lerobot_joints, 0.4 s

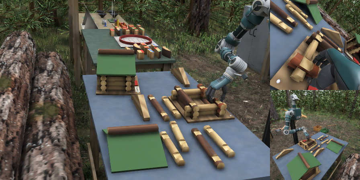R joints 8 36 -55 120 -9 -83 76, 385 -87 75, 0 1 -100, 97 -24 0, 44, tips 15 17 124, 21 76 126, 4 76 125, -13 74 122, -28 75 110. Torso joints 850. Base. Camera 1525 1010 789, -45 -79 -41, -88 48 4
{"j1.pos": 8.0, "j2.pos": 35.5, "j3.pos": -54.9, "j4.pos": 119.7, "j5.pos": -9.3, "j6.pos": -82.9, "j7.pos": 75.6, "grip.pos": 46, "thumb_x.pos": 14.8, "thumb_y.pos": 17.5, "thumb_z.pos": 124.2, "index_x.pos": 20.8, "index_y.pos": 76.1, "index_z.pos": 125.6, "middle_x.pos": 4.1, "middle_y.pos": 76.3, "middle_z.pos": 125.3, "ring_x.pos": -12.7, "ring_y.pos": 74.0, "ring_z.pos": 121.9, "little_x.pos": -27.7, "little_y.pos": 75.3, "little_z.pos": 109.7, "t1.pos": 850.0, "forward.pos": 0.0, "left.pos": 0.0, "turn_left.pos": 0.0}

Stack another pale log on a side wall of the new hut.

{"j1.pos": 9.2, "j2.pos": 35.1, "j3.pos": -54.7, "j4.pos": 121.0, "j5.pos": -8.4, "j6.pos": -85.1, "j7.pos": 74.7, "grip.pos": 51, "thumb_x.pos": 14.8, "thumb_y.pos": 14.6, "thumb_z.pos": 124.1, "index_x.pos": 20.8, "index_y.pos": 78.8, "index_z.pos": 125.6, "middle_x.pos": 4.1, "middle_y.pos": 79.0, "middle_z.pos": 125.3, "ring_x.pos": -12.7, "ring_y.pos": 79.4, "ring_z.pos": 121.8, "little_x.pos": -27.7, "little_y.pos": 81.1, "little_z.pos": 109.6, "t1.pos": 849.5, "forward.pos": 0.0, "left.pos": 0.0, "turn_left.pos": 0.0}
